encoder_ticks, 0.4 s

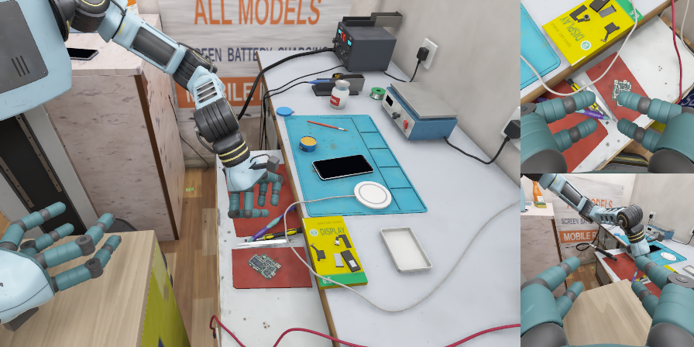R joints 50 31 -41 73 127 -87 5, 494 -58 285, -30 93 -20, 93 33 13, 66, tips 19 -41 131, 19 42 131, -19 41 131, -19 -41 131. L joints 37 40 -42 99 -149 77 -43, 595 231 124, 55 3 -83, 12 -99 4, 21, tips 19 18 109, 19 -19 109, -19 -20 109, -19 19 110. Torso joints 640. Camera 835 -124 637, -43 59 -68, 78 62 4
2623,2401,1586,2880,3498,1053,2099,66,19,-41,131,19,42,131,-19,41,131,-19,-41,131,2472,2499,1566,3180,347,2920,1558,21,19,18,109,19,-19,109,-19,-20,109,-19,19,110,640

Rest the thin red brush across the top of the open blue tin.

2623,2401,1585,2880,3497,1053,2099,66,19,-41,131,19,41,131,-19,41,131,-19,-41,131,2344,2602,1781,3263,422,2979,1879,16,19,16,109,19,-17,109,-19,-17,109,-19,17,109,640
